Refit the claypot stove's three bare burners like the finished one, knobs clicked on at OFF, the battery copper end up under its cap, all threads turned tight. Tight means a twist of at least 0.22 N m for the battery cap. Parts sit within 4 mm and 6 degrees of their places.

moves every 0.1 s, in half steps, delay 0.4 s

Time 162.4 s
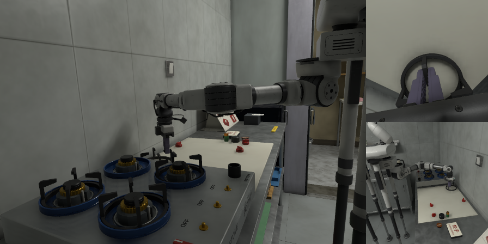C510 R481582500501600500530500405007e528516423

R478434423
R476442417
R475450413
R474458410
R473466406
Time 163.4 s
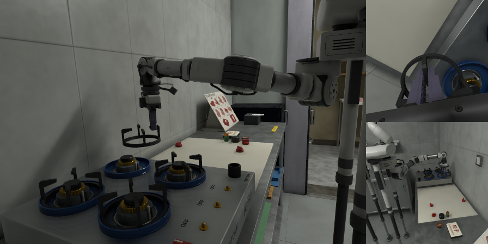C510 R470547461500600500530500405007e539499402

R486504456
R493502479
hold
hold
hold
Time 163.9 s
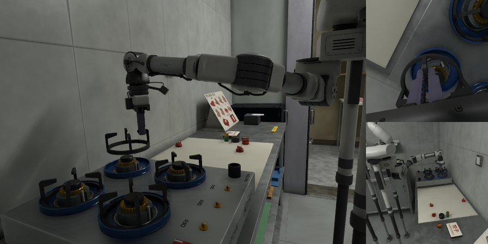C510 R464547440500600500530500405007e542500396

hold
hold
R501496502
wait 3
R500510500
R498526501
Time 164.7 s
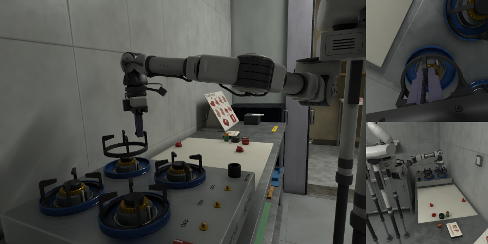C510 R463548437500600500530500405007e543501396

R498540499
R498544499
R500538500
R500528500e499524496
R500524500e501522496
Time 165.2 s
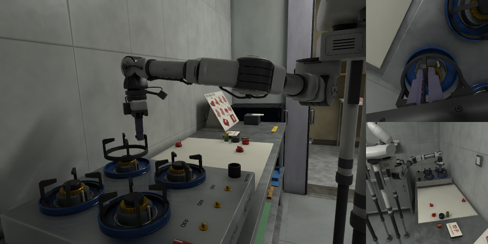C510 R463552437500600500530500405007e543502395

R500522500e503512495
R500516500
R499506498
R500500500
hold
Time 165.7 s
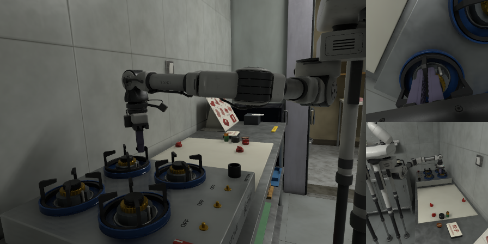C510 R463561437500600500530500405007e542508395

R500500500
hold
R500502500500500500516
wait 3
R500498500
R500482500
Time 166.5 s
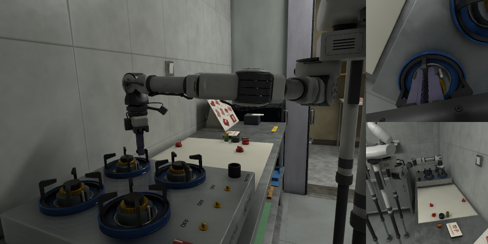C510 R463563437500600500530500405007e542509394

R501462502501500502505
R505440517501496502500
R512426538500494500500
R518440570499490498500
R524468591500488500500
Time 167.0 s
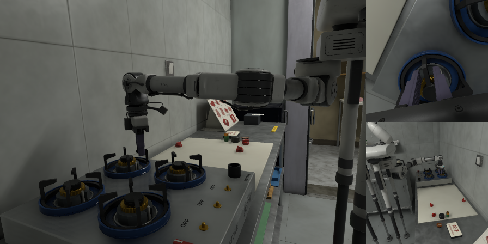C510 R463562437500600500530500405023e542508394

R524494601500486500500
R525508603500484500500
R527518603502484499500
R526522601502484499500
R526528599500486500500
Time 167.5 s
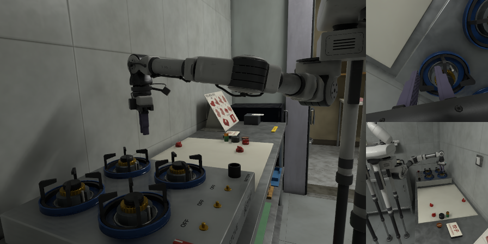C510 R466547451500600500537500407028e540501400

R524530599500486500500
R524532599502486499500
R524534599502486499500
R526536599500486500500
R526534599500484500500
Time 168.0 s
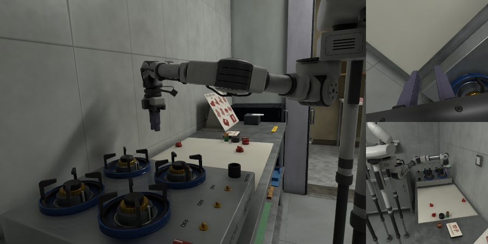C510 R473552478500600500550500413028e533501412

R523534597502484499500
R523534597502486499500
R524534599500486500500
R526534599500486500500
R526534599502486501500
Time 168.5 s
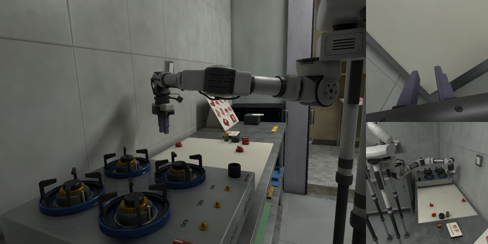C510 R479561505500600500562500421028e527505429

R525534597502486501500
R524534599500486500500
R524532599500486500500
R526528599500484500500
R524524593502486499500
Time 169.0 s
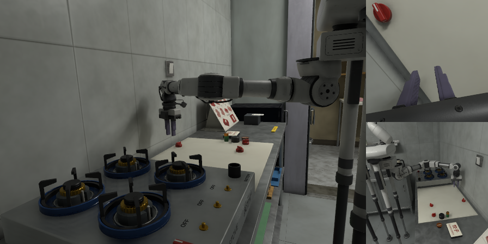C510 R486572535500600500573500431028e525511455

R519518572502490501500
R512512546501494502500
R506506523500496500500
hold
hold
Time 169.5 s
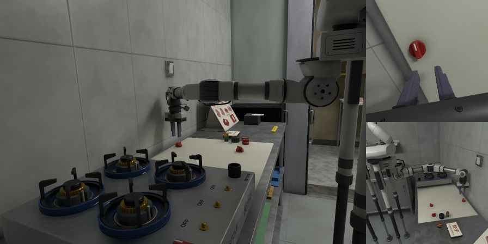C510 R492579558501600500581499441028e529515477

hold
R498518499
R498540499
R499548498
R500544500501500502472
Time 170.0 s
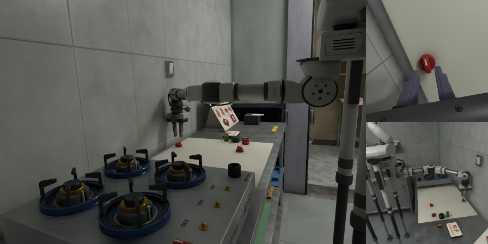C510 R493581565500600500583500444028e531516483

R500528500
R500514500
hold
hold
hold
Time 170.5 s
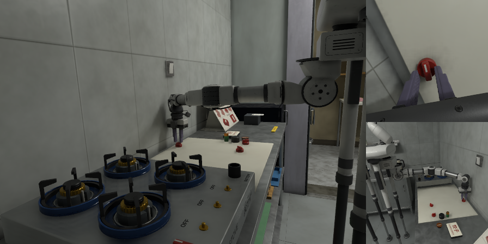C510 R493589564500600500583500444028e532520483

hold
R499482498500498500500
R500460492
R502434475500494500500
R503416456499488498500
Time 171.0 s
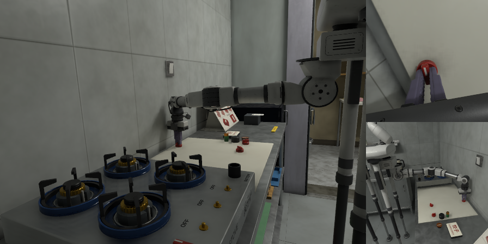C510 R493591564499600500583501444011e532521483

R502414435499484498500e478460423
R502422421499480498500
R502434413499476498500
R502440406500476500500
R503446400500474500500
